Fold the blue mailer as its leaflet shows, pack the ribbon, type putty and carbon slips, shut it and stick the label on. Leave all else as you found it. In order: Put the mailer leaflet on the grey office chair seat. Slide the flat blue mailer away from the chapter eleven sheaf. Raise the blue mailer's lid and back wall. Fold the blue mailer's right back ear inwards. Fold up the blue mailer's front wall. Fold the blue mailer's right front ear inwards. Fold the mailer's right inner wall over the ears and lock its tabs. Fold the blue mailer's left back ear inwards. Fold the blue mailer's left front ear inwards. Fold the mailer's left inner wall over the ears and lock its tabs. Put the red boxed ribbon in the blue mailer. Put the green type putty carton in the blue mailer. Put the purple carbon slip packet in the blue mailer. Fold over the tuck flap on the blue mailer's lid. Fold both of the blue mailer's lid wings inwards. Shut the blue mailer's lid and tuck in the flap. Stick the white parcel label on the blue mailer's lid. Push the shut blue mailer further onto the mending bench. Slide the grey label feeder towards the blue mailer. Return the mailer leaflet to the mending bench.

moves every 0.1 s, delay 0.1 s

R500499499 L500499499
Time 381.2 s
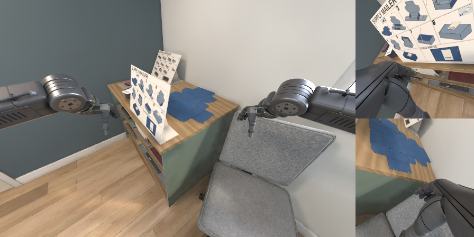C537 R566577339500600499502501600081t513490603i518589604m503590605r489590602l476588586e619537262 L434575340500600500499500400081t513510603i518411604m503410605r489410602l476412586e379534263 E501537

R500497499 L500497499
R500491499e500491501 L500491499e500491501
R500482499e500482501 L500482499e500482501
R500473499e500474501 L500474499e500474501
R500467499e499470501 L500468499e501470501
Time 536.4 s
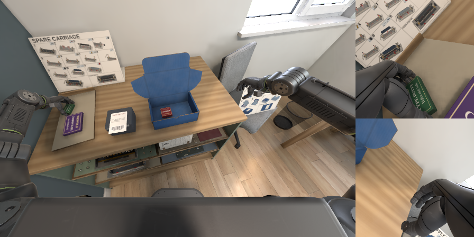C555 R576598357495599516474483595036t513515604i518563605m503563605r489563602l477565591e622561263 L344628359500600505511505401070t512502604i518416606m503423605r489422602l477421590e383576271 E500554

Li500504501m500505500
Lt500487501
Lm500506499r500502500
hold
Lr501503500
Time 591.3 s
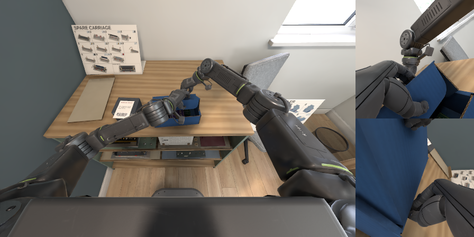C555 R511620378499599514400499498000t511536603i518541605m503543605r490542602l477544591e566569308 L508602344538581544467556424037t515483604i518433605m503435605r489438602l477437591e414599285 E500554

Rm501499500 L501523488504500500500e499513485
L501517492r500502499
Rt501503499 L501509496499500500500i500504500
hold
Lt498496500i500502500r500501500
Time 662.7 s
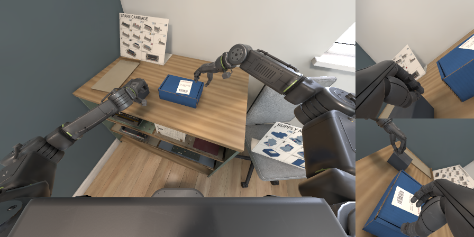C555 R528594372488599507414486550040t512513605i518565605m503565605r489566602l476568592e595559298 L451605376513585551485553416000t510461602i519458605m503457606r489458602l477456592e390583277 E500554

L442495527493500500500
L442498528493500500500i500501500
L444504529493501499500
L446511529492502499500
L452521530492503499500
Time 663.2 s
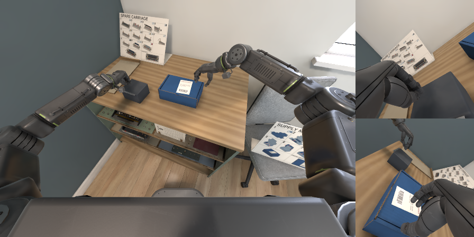C555 R528594372488599507414486550040t512513605i518565605m503565605r489566602l476568592e595559298 L426606388514590541485543411000t510461602i519458605m503457606r489458602l477456592e388571280 E500554

L459531529492504498500
L475543524493506498500
L491549517494507497500
L502540508
hold
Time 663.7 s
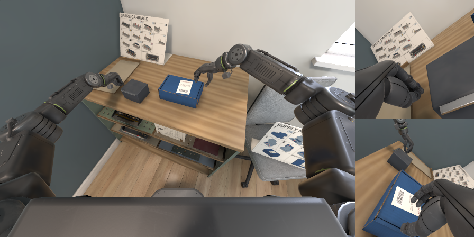C555 R528594372488599507414486550040t512513605i518565605m503565605r489566602l476568592e596559297 L412621399519594530479534408000t510461602i519459605m503457606r489458602l477456592e402576292 E500554

hold
hold
hold
hold
hold
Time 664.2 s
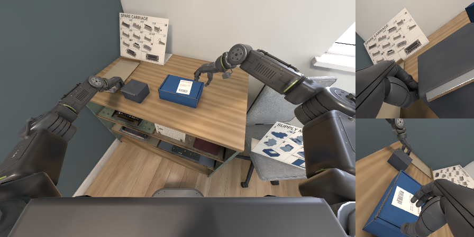C555 R528594372488599507414486550040t512513605i518565605m503565605r489566602l476568592e596559297 L413625399520594529478533408000t510461602i519459605m503457606r489458602l477456592e403577293 E500554

hold
L502499498
hold
L502499498
hold
L501498498
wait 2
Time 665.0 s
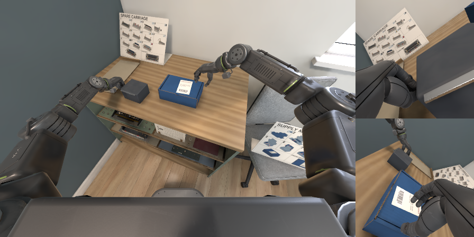C555 R528594372488599507414486550040t512513605i518565605m503565605r489566602l476568592e595559297 L414625399520594529478533408000t510461602i519459605m503457606r489458602l477456592e403577293 E500554

L507504498
L512508497
L515508493
L515504489500499500500
L515502485
L519502482500498500500t501500500
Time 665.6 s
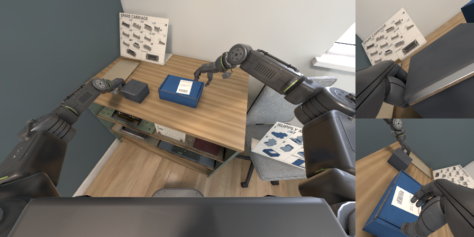C555 R528594372488599507414486550040t512513605i518565605m503565605r489566602l476568592e596559297 L417627397520594528479532408000t510461602i519459605m503456606r489458602l477456592e401577290 E500554

L521502481
L524502480501498502500t503486493i499508496m501506496e486492491
L524502480t505473484i498517492m501511494
L525501480501499501500t507467477i497522488m502513492
L523501480500499500500t506472482i497519490m503511494
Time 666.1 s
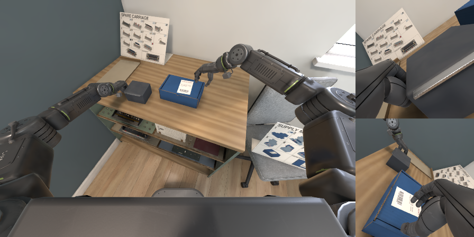C555 R529594372488599507414486550040t512513605i518565605m503565605r489566602l476568592e597559297 L423627391519594529481532407000t510455600i517460605m501457606r489458602l477456592e394574285 E500554

L520500482500499500500t507475482i499519489m503512494
L507494484t507479485i499518490m503511494
L495487486t506481487i499518490
L491486489t507479486i498519490m502513493
Lt507481487i498515491m503510494
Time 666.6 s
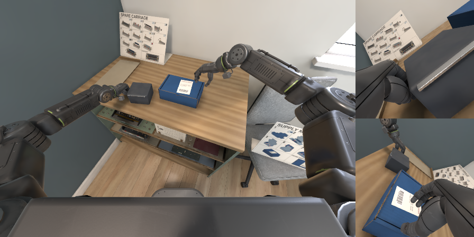C555 R528594372488599507414486550040t512513605i518565605m503565605r489566602l476568592e596559297 L424625385519594529483532407000t510449598i517463603m501459605r489458602l477456592e389573281 E500554

L496497498t506486492i499512494m503508496
Lt503507504i499500500m501502499
Lt505486491i498512493m501508495
Lt502493496i499509495m499506496
Lt502495498i500508495m500505497
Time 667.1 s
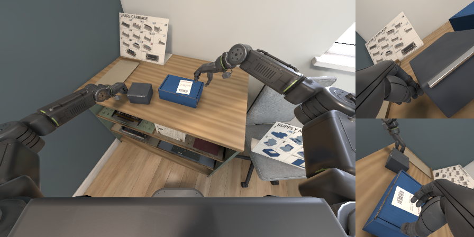C555 R528594372488599507414486550040t512513605i518565605m503565605r489566602l476568592e596559297 L422624384519594529482532407000t512449599i518462604m504458605r489458602l477456592e388572281 E500554

Lt502494498i500507495m500506497
L500499499t503501502i503502497m501503498
L499499499t502509505i504496500m501502499
Lt501512506i504495500m501501500
Lm501501500
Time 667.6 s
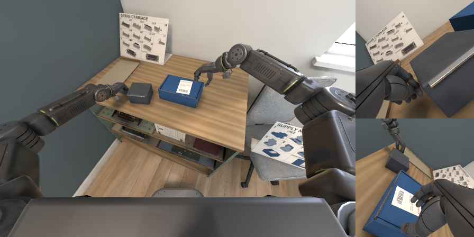C555 R528594372488599507414486550040t512513605i518565605m503565605r489566602l476568592e595559297 L422624384519594529482532407000t511450600i519463601m502458605r489458602l477456592e388572281 E500554

Lt499513504i501496501m501500500
Li501497501
Lt498511503
Lt498508503i501499501
R512502494499504501500 L493492494499502498500t497511504i502496502m500498500r500498500l499498500
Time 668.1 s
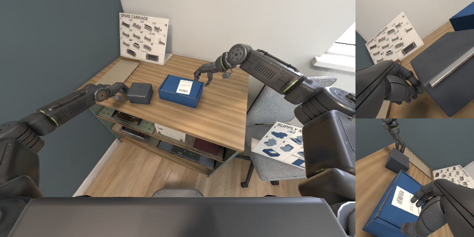C555 R528594372488599507414486550040t512513605i518565605m503565605r489566602l476568592e595559297 L422624384519594529482532407000t512452601i519461601m503458605r489458602l477456592e388572281 E500554

R531506487496511503500 L478480486497506495500t497522506i503489503m499488501r500489501l498492501
R548509480493517504500 L466470488496511493500t497530506i503476503m499479501r500480501l499480501
R557510478492520505500 L460466500496514491500t497533505i503474501m499477501r500479500l501478500
R560511479492521506500e535499463 L460467508498513494500t499523501i500481500m501486499
R560513483491521506500e530498465 L458472508501508499500t500512499m501492499r500492499l501492499
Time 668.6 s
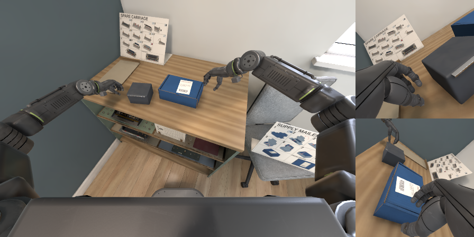C555 R544597366484599503427486567040t512513605i518565605m503565605r489566602l476568592e609560286 L410615383529593521474529408031t509481607i523437603m502437606r489437603l476435593e387570280 E500554

R559513485491521506500e526497466 L456475496503502505500t501506499i498497501
R557512486491520506500 L456476479503497508500i497500501
R557511488492520505500 L457476465503495509500t502501499i497500501
R557511490492521505500 L460477457503494509500
R557512492491521505500 L462478454503494508500i498500500
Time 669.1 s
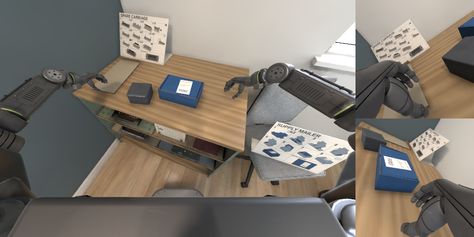C555 R569602360475597496452491587040t512513605i518565605m503565605r489566602l476568592e619559271 L391604377522594524471530409045t511490606i520432605m503432605r489432602l477430592e378564270 E500554

R557513494491521505500 L464479453503495507500t501500499
R556514494491521505500 L464479452502495506500i499501500
R556514495491521505500 L465479452502495506500i499501501
R556513495491521505500 L472482460501496505500
R556513495491521505500 L483489475
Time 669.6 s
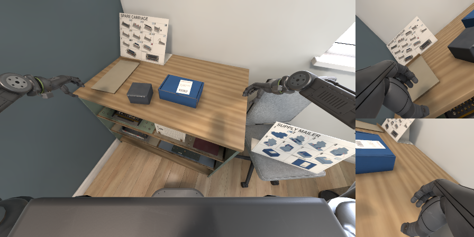C555 R593608358465593493482501598040t512513605i518565605m503565605r489566602l476568592e622559264 L375595357510595530475531408045t512489605i518432605m503432605r489432602l477430592e370553248 E500554

R556514495492521505500e502498496
R556515494491521505500 L499499498
R557514492491521505500
R558514488491521505500
R558515484491520505500
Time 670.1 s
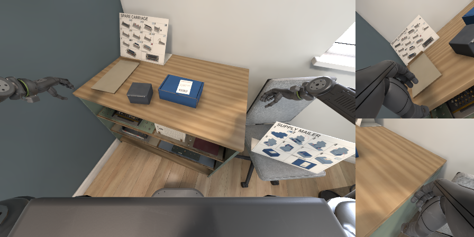C555 R617614355455589493513514598040t512513605i518565605m503565605r489566602l476568592e622559263 L372593353508595530476531408044t512489605i517433605m503432605r489432602l477430592e370552246 E500554

R559516481491520505500
R548513482493517504500
R529508488
hold
hold
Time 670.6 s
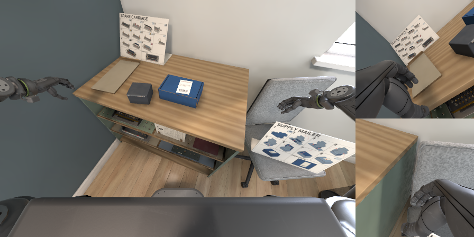C555 R637620349448585496534526590040t512513605i518565605m503565605r489566602l476568592e622561264 L372593353508595529476531408044t512489605i517433605m503432605r489432602l477430592e369552246 E500554

hold
R500499500
hold
L500500499
hold
L499500500
hold
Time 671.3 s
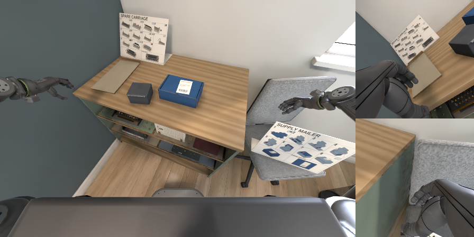C555 R637620349448585496535525590040t512513605i518565605m503565605r489566602l476568592e622561264 L372593353508595530476531408044t512489605i517433605m503432605r489432602l477430592e369552246 E500554

hold
hold
hold
B498494499
B495482498
B491469497
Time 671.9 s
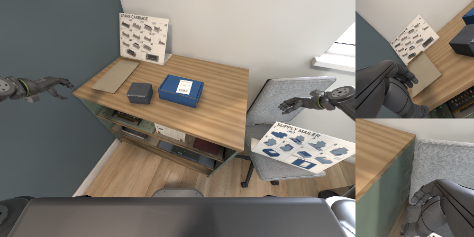C555 R638619349449586496535525590040t512513605i518565605m503565605r489566602l476568592e625561263 L372594353508595529476531408044t512489605i517433605m503432605r489432602l477430592e372552246 E500554

B487458496
B484449495
L502498498501500500500 B483443495
B482441494
B482441494
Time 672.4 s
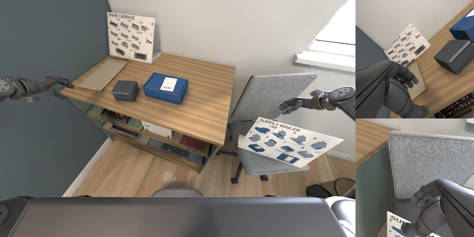C555 R637620349448585496535525590040t512513605i518565605m503565605r489566602l476568592e625561263 L372593353508595530476531408044t512489605i517433605m503432605r489432602l477430592e373552246 E500554

B483444494
B485449495
B487458496
B490468497
B494480498
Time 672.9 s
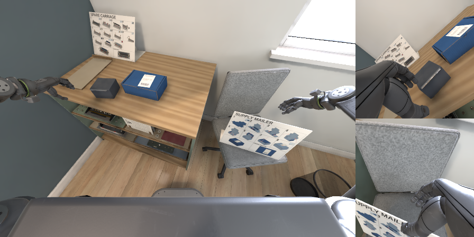C555 R637620350448585496535526590040t512513605i518565605m503565605r489566602l476568592e622561264 L371593354508595530476531408044t512489605i517433605m503432605r489432602l477430592e369552246 E500554

hold
hold
hold
hold
hold
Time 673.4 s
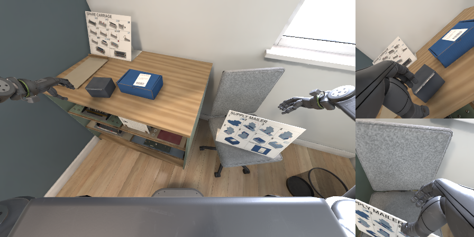C555 R637619349448585496535525590040t512513605i518565605m503565605r489566602l476568592e622561264 L372594354508595530476531408044t512489605i517433605m503432605r489432602l477430592e370552246 E500554

hold
hold
R499499499
hold
hold
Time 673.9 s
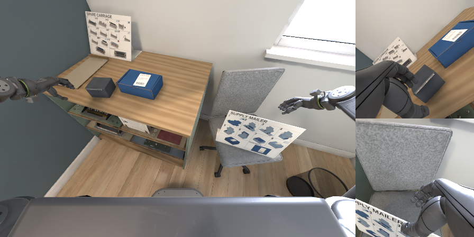C555 R637620349448585496535525590040t512513605i518565605m503565605r489566602l476568592e622561264 L372594354508595530476531408044t512489605i517433605m503432605r489432602l477430592e370552246 E500554

hold
R502513501
R503527502500499500500
R502537503
R499540503500498500500
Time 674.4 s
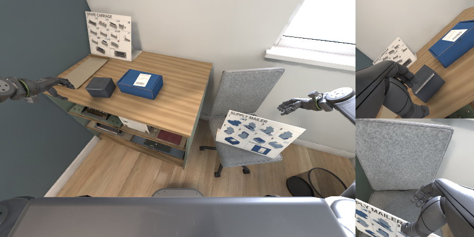C555 R638625350448585495534526590040t512513605i518565605m503565605r489566602l476568592e619565268 L372593354508595530476531408044t512489605i517433605m503432605r489432602l477430592e370552246 E500554

R495540501
R491537500
R492525499
R495512499
hold
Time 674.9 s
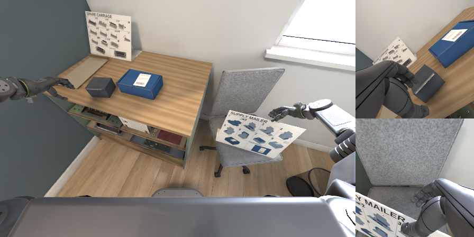C555 R636640351448585495533526591040t512513605i518565605m503565605r489566602l476568592e615572272 L372593353508595530476531408044t512489605i517433605m503432605r489432602l477430592e370552246 E500554

R499500499500499500500
hold
hold
hold
R493510498
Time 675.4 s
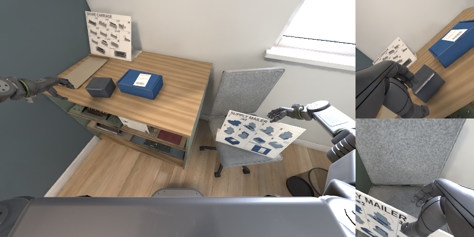C555 R635641351448585494532526591040t512513605i518565605m503565605r489566602l476568592e614572273 L372594353508595530476531408044t512489605i517433605m503432605r489432602l477430592e370552246 E500554

R487521497
R484525497
R487521498
R492513498
hold
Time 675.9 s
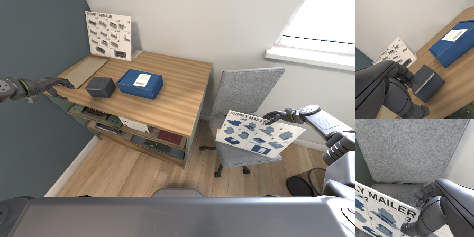C555 R631649350448585494532526591040t512513605i518565605m503565605r489566602l476568592e613576272 L372593353508595530476531408044t512489605i517433605m503432605r489432602l477430592e370552246 E500554

hold
Rt501504500i500497500m500497500r500497500l500499500
Rt501507500i500495500m500495500r500495500l500496500
Ri500495500m500495500r500495500
Rt500505500i500495500m500495500r500495500l500497500
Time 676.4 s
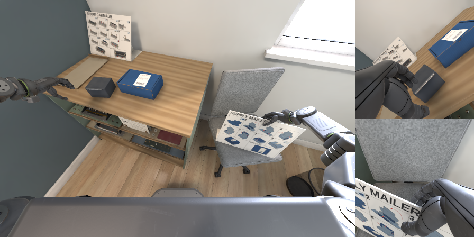C555 R630650350448585494532526591032t513517605i518561605m503562605r489562602l476565592e613576272 L372594353508595530476531408044t512489605i517433605m503432605r489432602l477430592e370552246 E500554

Rt500505500i500495500m500495500r500495500l500496500
Ri500495500m500495500r500495500
Rt500505500i500495500m500495500r500494500l501496500
Rt500505500i500495500m500495500r500495500l501496500
Rt500505500i500495500m500495500r500494500l500495500
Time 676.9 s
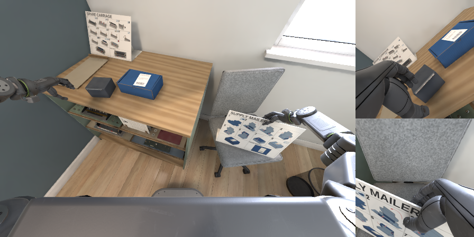C555 R630650350448585494532526591018t513524605i518554605m503554605r489554602l477560592e613576272 L372594353508595530476531408044t512489605i517433605m503432605r489432602l477430592e370552246 E500554

Rt500505500i500494500m500494500r500494500l500495500
Rt500505500i500494500m500494500r500494500l500494500
Rt500505500i500494500m500494500r500494500l500494500
Rt500506500i500494500m500494500r500494500l500494500
Rt500502499m500499499r500495500l500493500
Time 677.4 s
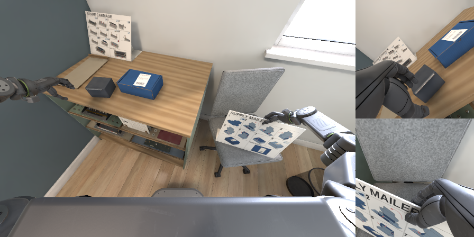C555 R630650350448585494532526591002t513531605i518546606m503545606r489545603l477551592e613576272 L372594354508595530476531408044t512489605i517433605m503432605r489432602l477430592e370552246 E500554

R500498499t500509497i499496498m500499499r500496499l500491500
R500494499t502519491i499492495m500496497r501496498
R500487499t503527486i498488493m501494496r501495498
R500478499m501494497
R500473499t503523488i500485493m501494497
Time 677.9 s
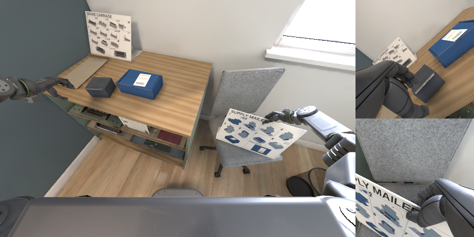C555 R630647350448585494532526591000t513534604i514545605m504544604r489542602l476542592e615574270 L372593353508595530476531408044t512489605i517433605m503432605r489432602l477430592e369552246 E500554

R499478499t503523489i503484493
R499487499r500498499
Rt501523489
R500498499
Rr501497499
